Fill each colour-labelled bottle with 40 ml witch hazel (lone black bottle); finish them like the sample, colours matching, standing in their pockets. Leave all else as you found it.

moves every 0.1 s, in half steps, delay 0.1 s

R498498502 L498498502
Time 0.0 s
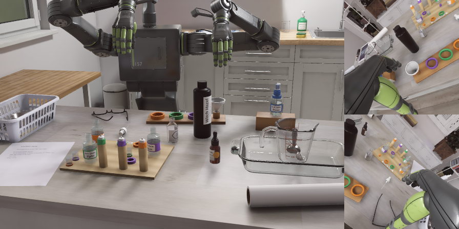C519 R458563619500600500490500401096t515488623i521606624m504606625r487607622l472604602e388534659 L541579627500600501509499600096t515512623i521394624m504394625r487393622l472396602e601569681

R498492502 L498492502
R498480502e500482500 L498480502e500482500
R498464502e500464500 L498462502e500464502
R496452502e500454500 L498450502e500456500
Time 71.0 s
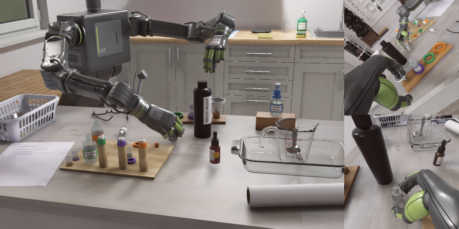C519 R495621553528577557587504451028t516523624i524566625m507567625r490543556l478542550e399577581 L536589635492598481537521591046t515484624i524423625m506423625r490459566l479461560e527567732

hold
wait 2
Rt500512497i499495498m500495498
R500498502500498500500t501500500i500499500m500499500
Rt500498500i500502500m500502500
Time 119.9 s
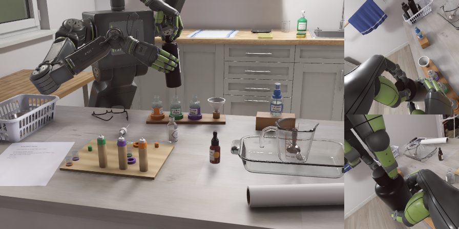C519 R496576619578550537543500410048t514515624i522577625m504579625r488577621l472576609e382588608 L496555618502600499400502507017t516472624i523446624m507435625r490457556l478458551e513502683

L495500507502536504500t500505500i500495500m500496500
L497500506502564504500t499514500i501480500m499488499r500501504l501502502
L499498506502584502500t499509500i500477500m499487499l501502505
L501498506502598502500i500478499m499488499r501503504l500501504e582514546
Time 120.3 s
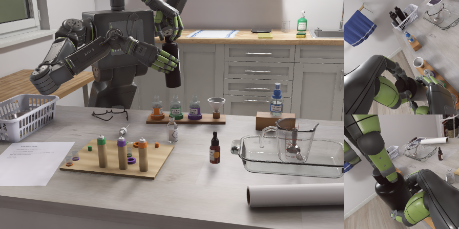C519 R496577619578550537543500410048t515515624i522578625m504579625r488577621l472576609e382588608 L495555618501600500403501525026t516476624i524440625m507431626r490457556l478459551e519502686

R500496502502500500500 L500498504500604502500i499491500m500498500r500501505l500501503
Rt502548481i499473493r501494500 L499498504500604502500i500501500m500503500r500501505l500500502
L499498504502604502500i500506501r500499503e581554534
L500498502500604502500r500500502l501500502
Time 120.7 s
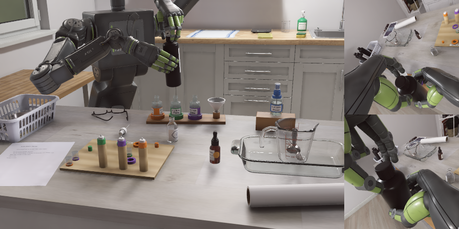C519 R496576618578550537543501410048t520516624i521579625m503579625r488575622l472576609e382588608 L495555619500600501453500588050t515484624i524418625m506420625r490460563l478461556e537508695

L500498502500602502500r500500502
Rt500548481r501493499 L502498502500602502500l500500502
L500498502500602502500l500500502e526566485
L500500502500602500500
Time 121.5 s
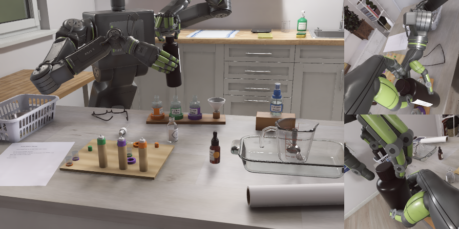C519 R496577618578550537543501410048t518516624i520579625m503579625r488575622l472576609e382588608 L496555619500600501587499549046t515484624i524423625m506422625r490460566l478461559e549534689

L499498504500540500500
hold
Rt500548481
hold
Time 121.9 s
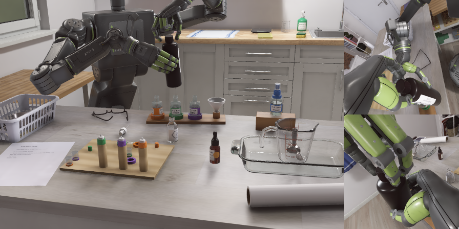C519 R496577618578550537543501410048t517516624i520579625m503579625r487576622l472576609e382588608 L496555619500600501598500518046t515484624i524423625m506422625r490460566l478461559e544536683

hold
R500498502
Lt500496500i500505500m500504500
L498496500
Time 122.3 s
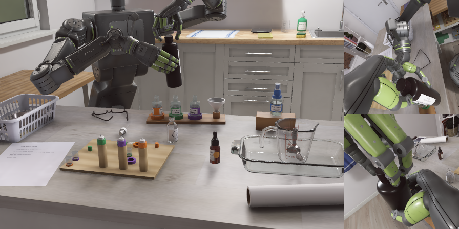C519 R496577618578550537543501410048t515516624i520579625m503580625r487577622l472576609e382588608 L496555619500600501598500519046t515484624i524423625m506422625r490460566l478461559e544536683

Li500505500m500504500
L498498502500498500500t500497500i500505500m500504500
Lt500497500i500505500m500504500
L500498502498498500500i500505500m500504500
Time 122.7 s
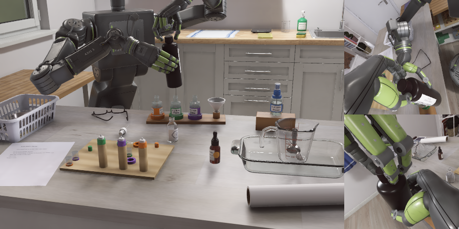C519 R496577618578550537543501410048t515516624i520579625m503580625r487577622l472576609e382588608 L496555618500600501598500519037t515480624i524429625m506427625r490460566l478461559e544535682

L500498502498492500500t499497500i500505500m500504500
L499498504500482500500t499497500i500505500m500504500
L500498504500464500500t500497500i500505500m500504500
L500498504500444500500t500496500i500505500m500504500
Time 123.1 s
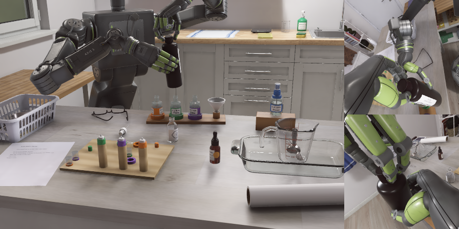C519 R496577618578550538543501410048t515516624i520579625m503580625r487577622l472576609e382588608 L496555618500600501597500526028t515477624i524435625m506432625r490460566l478461559e545535684

L500496504500424500500t500501500i499500500m500504500e528470551
L498496502498406498500t501500500i499501500m501500500
L499496504498398500500t502494499i499504499m500501499r500500499l501500499
L498496502498398502500t502487497i499507498m500503498r500500497l501500497
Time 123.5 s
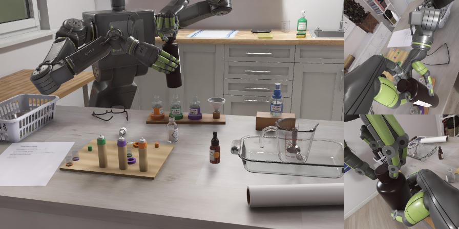C519 R497577618578550538543501410048t515516624i520579625m503580625r487577622l472576609e382588608 L496555618500600501576499565026t514477624i524437626m506435625r490460566l478461559e551529694

L498496500498398500500t502485497i499507498m500507498e474430521
L496498500500396500500t501492498i499505498m500505498r500500497
L498496502498402500500t501492499m500506499r500500497l501500498
L498496502498416500500t501491498i499505498l501499498e446448484
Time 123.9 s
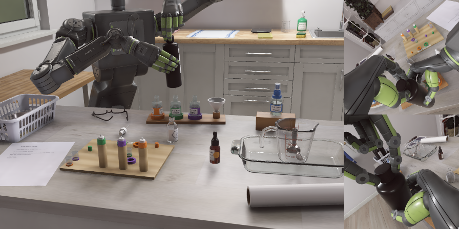C519 R497577619578550538543501410048t515516624i520579625m503580625r487577622l472576609e382588608 L496555619500600501510499600022t515474624i524439625m506434625r490460564l479461557e546515699

L498490502498440500500t501489497i499506498m500506498r500500497l500499498
L498478502500472502500t502487497m499507497r500500497l500500498
R500498502 L504464503i499507498l500500498
L512450501r500499497l500499498
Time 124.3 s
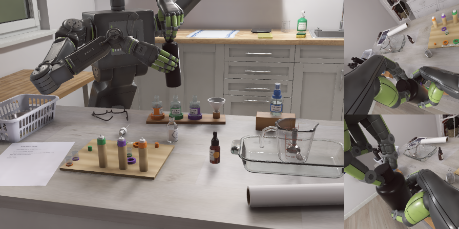C519 R496576618578550537543500410048t514516624i521578625m504580625r488577622l472576609e382588608 L495553618500600500457500590022t514474624i524439625m507435625r490460560l479460554e537507696

L522446497m500508497l500499498
L532458496500502500500t501489497i499506499
L547476488500504500500t500495499m500502500r500499499l500499499e511504511
L572476477500506500500t499506503i501497502m500498503r500500506l500501505
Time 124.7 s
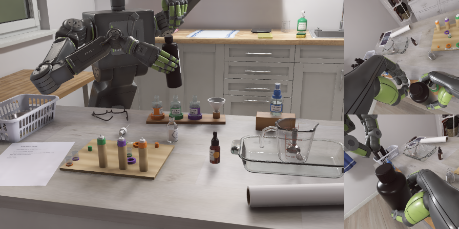C519 R496577618578550537543501410048t514516624i521579625m503580625r488577622l472576609e382588608 L500544617499600500457500591003t516462621i523446623m506442622r490459557l479459552e538506698

L556482483500506500500t499505504i501499502m500500503r500501509l500502508
L524494495t499503503i501500502m501501502
Lt499497501i500504501m500504501
Lt500494500i500504500m500505500
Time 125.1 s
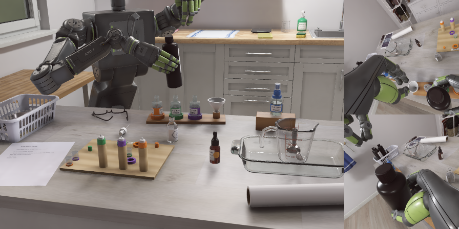C519 R497577618578550537543501410048t514516624i521579625m503580625r488577622l472576609e382588608 L510541614499600500461499592007t515466625i524445626m506442625r490460565l478461558e541508700

L496498502500502500500t500505500i500493500m500494500
R496496499495500507500 L498498502500508500500t500519499i501477499m500480499
R493496495492500513500 L497500504500516500500t500521500i501476500m500479500
R491496495490500513500 L493502507500530500500i500483500
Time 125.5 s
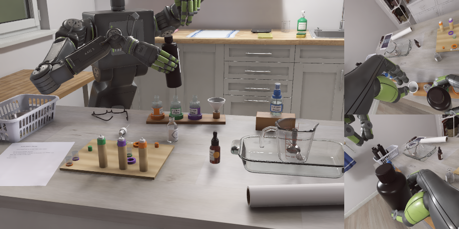C519 R496577619578551537543501410048t514516624i521579625m503580625r488577622l472576609e382587608 L510541614499600500462499593007t515465625i524445626m506441625r490460566l478461559e541508700

R492496497489500511500 L487504508500544500500i499493500
R494496501495500507500 L485504508500552500500m500498500
L483506508500556500500
L485506506500556500500e520532496
